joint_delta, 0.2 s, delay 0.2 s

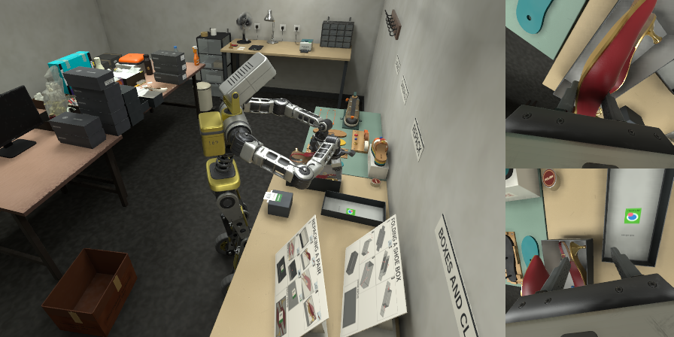R joints 69 43 -69 91 -115 79 63, 553 -205 179, 32 9 -94, -27 -95 -18, 75. L joints 83 -4 -91 51 -89 95 52, 489 -24 160, -18 7 -98, -4 -100 -6, 41. Torso joints 470. Base. Camera -133 -1363 1141, 16 79 -59, 98 -21 -1

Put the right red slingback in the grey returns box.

L469428462368475496430460 B500500500
